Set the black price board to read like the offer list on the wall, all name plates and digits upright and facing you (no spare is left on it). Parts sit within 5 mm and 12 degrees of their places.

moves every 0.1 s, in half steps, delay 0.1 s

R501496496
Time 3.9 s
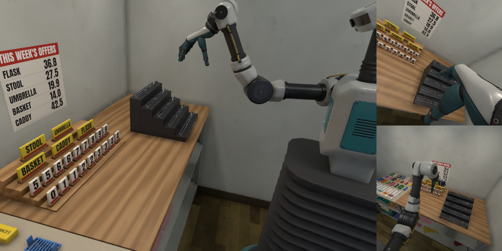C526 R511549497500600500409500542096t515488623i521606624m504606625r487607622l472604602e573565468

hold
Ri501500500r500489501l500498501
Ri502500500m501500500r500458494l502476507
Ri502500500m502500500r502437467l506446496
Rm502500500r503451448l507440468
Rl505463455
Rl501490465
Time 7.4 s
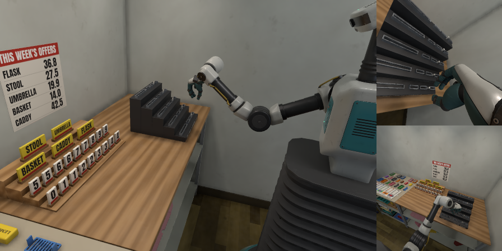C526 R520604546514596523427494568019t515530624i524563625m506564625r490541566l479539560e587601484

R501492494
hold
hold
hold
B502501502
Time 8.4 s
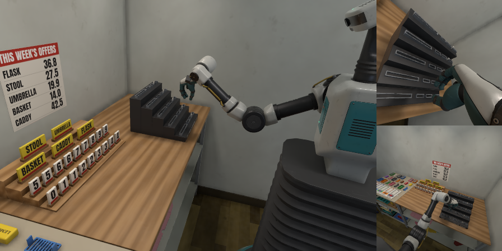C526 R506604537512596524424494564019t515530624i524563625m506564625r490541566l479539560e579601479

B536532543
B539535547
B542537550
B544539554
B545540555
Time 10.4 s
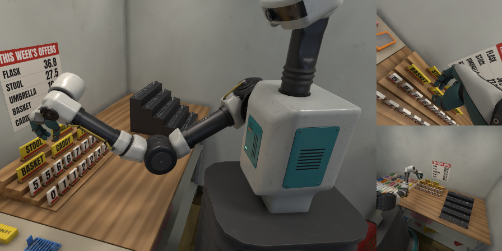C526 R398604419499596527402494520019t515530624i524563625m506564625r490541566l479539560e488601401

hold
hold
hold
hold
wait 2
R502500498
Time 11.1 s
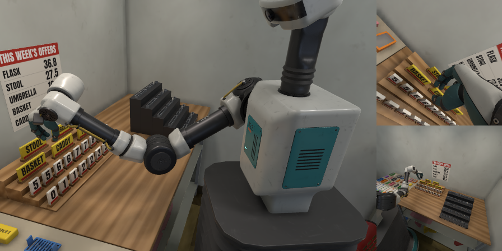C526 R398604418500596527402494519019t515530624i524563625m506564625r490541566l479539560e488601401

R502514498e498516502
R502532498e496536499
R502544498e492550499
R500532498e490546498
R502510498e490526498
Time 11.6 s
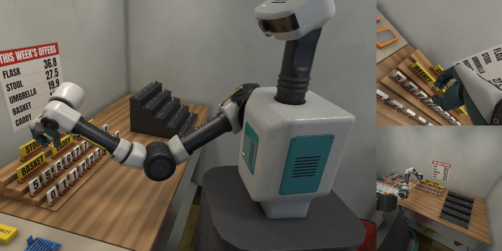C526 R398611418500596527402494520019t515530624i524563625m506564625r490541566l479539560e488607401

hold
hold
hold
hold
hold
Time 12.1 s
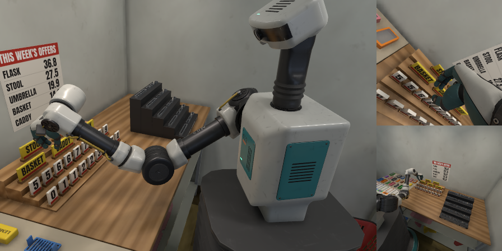C526 R398611418499596527402494519019t515530624i524563625m506564625r490541566l479539560e487611401

R500492502
R499486508502502500500
R497496516504504501500
R496514520506506501500
R494544521
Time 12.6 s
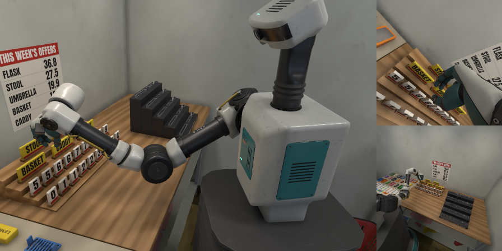C526 R397611421500596529402494521019t515530624i524563625m506564625r490541566l479539560e486610402

R494562521504504499500
R497574518504504499500
R500566512
R501550504
R502532500
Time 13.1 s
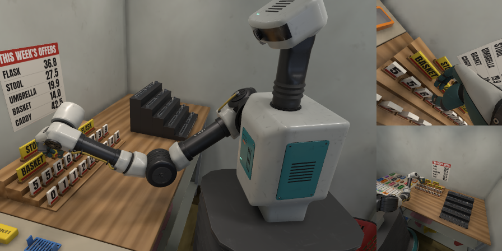C526 R396627425501595531403493524019t515530624i524563625m506564625r490541566l479539560e489616405

hold
R502502498
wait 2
R500506498
R500518500t500505500i500495500m500495500
R502524500
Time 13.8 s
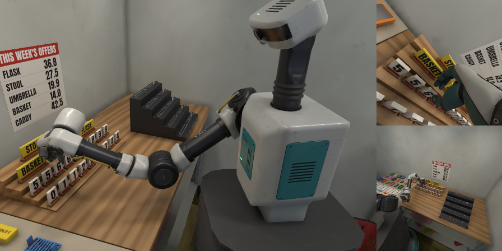C526 R396630425501595531403493524019t515530624i524563625m506564625r490541566l479539560e491618405

R502522498t500505500i500495500m500495500
R502514498t500504500i500495500m500495500
R502508498t500504500i500495500m500495500
Rt500502500i500494500m500495500
Rt500503499i500499499m500499499
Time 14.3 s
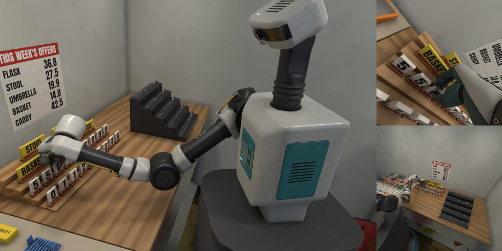C526 R395635425501595531403493524006t515536625i524556626m507556626r490541566l479539560e492620406

Rt501508497i499498498m499498498r500500498l500500499
R502496498t501513496i499496498m499497498r500500497l501500497
R502486498t501512496i499494498m499495498
R502472498r500500497l501501497
R506446499500502500500t501510497i498494498r500500497
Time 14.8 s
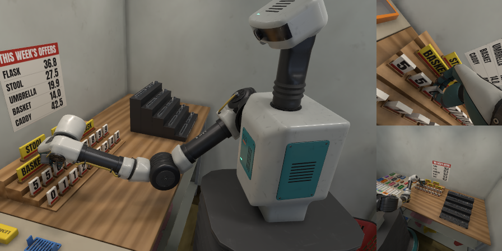C526 R395635425501595531403493524004t515537624i524556626m506556625r490541564l479539557e492620406

R515426505500502498500l500500498
R535416521501502496500r500500497l500500498
R556424539499502494500
R568440561497502493500r500500497l500501498
R570456580497502493500
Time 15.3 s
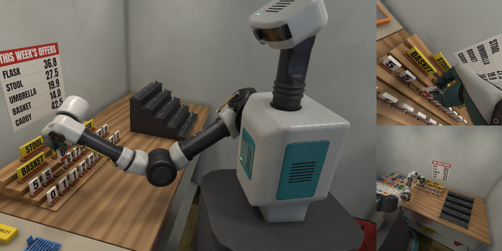C526 R401620429504595531403495525004t515537624i523556626m506556625r491540560l479540554e489617407

R561466597497502493500
R550468605499500494500r499501498l500501498
R539464607
R533464608501500496500
R526462611r500502499
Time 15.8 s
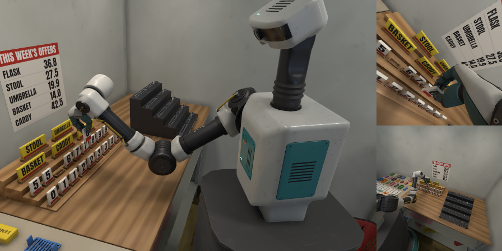C526 R415611452508595530403500526004t515537624i523556626m506556625r490541556l478541551e490619426

R522462612501500496500
R520460612
R518462611500500498500
R518462611500500498500
R520462612
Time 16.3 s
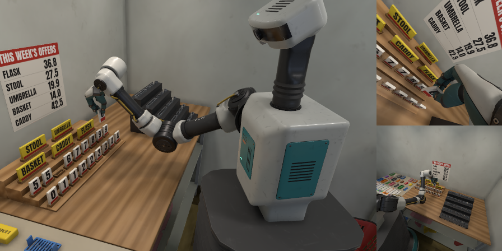C526 R420603480511595530403503526004t515537624i523556626m506556625r490543556l478542551e492613453

R520462612500500498500
R522466612498500498500
R524468612
R528468611498500498500
R532470612
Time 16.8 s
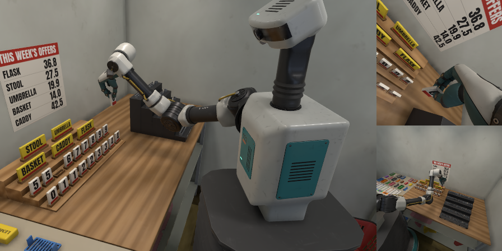C526 R424596508513595529403506525004t515537624i523556626m506556625r490543556l478542551e498601474

R534472610500500498500
R538474611
R543476610
R549480607
R554482606502500502500
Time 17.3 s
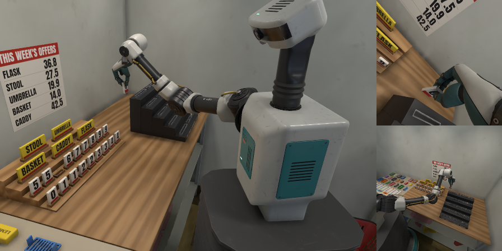C526 R432590535515595528404507525004t515537624i523556626m506556625r490543556l478542551e504588485

R558482604501500506500
R561484601502498509500
R565486600504498509500
R568490596504498511500
R567494590504500513500
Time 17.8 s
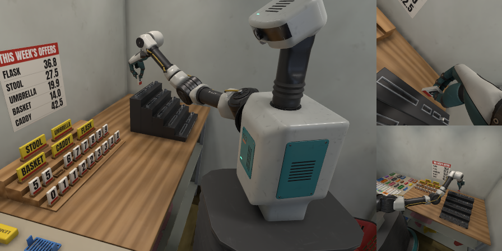C526 R445587562510595529403503525004t515537624i523556626m506556625r490543556l478542551e512578493

R564500581504500513500
R551508562504498511500
R535514539505498507500
R519514516
R510512500
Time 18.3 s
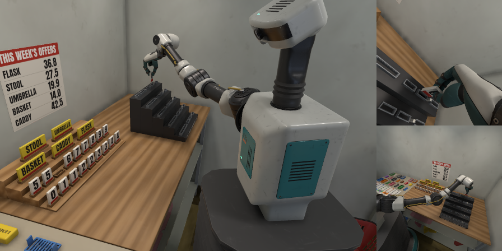C526 R457588580502595531403494523004t515537624i523556626m506556625r490543556l478542551e518572498

hold
hold
hold
hold
hold
R501504492500498500500
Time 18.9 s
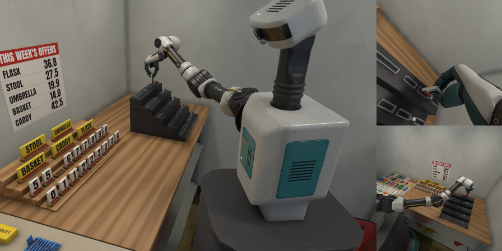C526 R458590581501595532403493523004t515537624i523556626m506556625r490543556l478542551e522573499

R501510492500496498500
R501516492
R503516493
R505514493
R505508495t500510497
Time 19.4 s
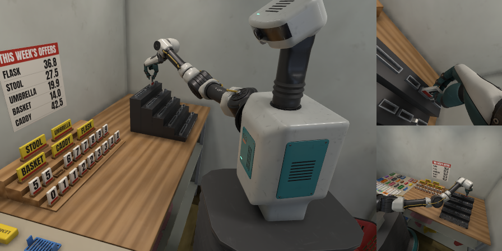C526 R458593581502595532403494522004t515537624i523556626m506556625r490543556l478542551e523574499

R505504495
R503500493
hold
hold
hold
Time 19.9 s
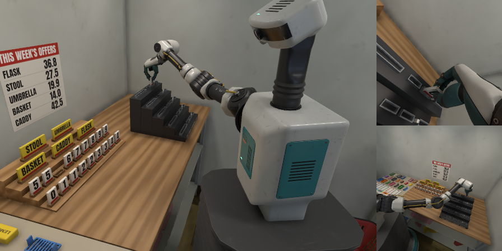C526 R458595581502595532403494522004t514537624i523555625m506556625r490543556l478542551e525574500

hold
R505498493t500508497i499495498m500496498
R505500493t500503499i500498499m500499499
Rt500499500i500501500m500501500
Rt500497500i500504500m500503500
R505492495t500495500i500505500m500505500
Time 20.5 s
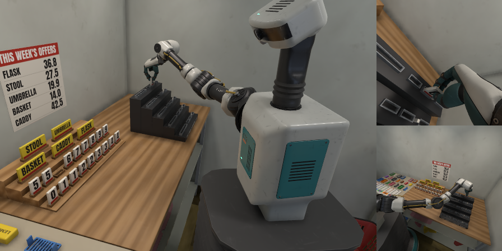C526 R458595581502595532403494522007t514535624i524556625m506557625r490543556l478542551e526574500

R505486495t501494500i500507500m500507500r500498504l500500503
R503476493t501496500m500505500r500499504l500499503
R503470493r500498507l501498506
R499464486l500499503
R490466478r500500504l500500503
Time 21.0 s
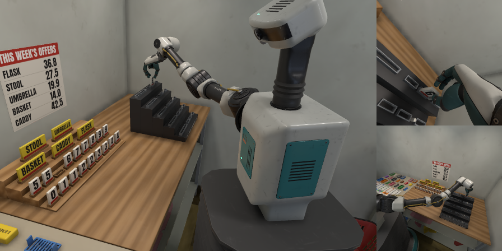C526 R458591581501595532403494522019t515530624i523564625m506564625r490541562l479540556e520573498

R473470458498500502500m501500500r500500502l500500502
R455480437494500501500r500500502
R440490420492500501500
R430498408489500502500r500500501l501500501
R428504405489500502500
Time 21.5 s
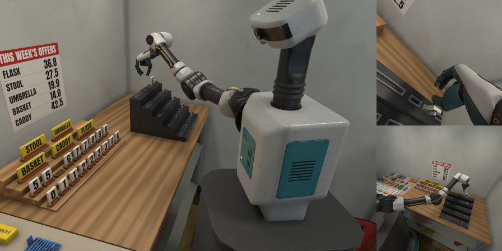C526 R447586569501596528403495522020t515530624i523564625m507564625r490540565l478540558e515575496

R430510404491500502500
R432514404491500502500l500499501
R432516404491500502500
R433516402491500502500
R432518404493500503500
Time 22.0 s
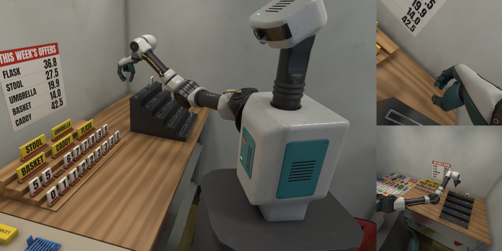C526 R429590546499598521403495522020t515530624i523564625m507564625r490540566l479539560e508583490

R434520404493500503500
R434520404493500505500
R432520404493500505500
R432522406493500503500
R432524406491500502500
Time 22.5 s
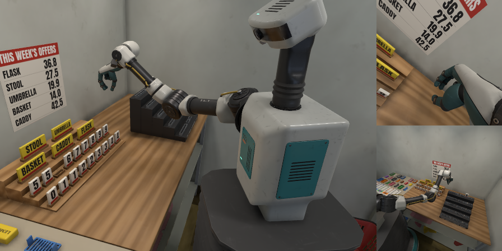C526 R412596523496599515403493523020t515530624i523564625m507564625r490540566l479539560e498591479

R432524406491500502500
R434524408491500502500
R432526408493500503500
R434528408493500503500
R434530406493500503500
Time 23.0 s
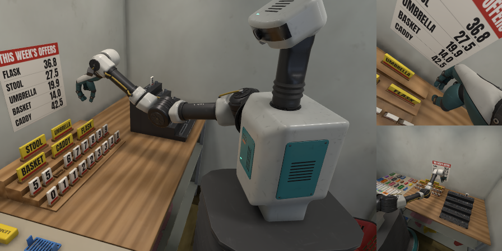C526 R395603500495600508403493524020t515530624i523564625m507564625r490540566l479539560e486593462

R436534409493500503500
R439538413493500503500
R447544425493500503500
R458546439
R478540463498500502500
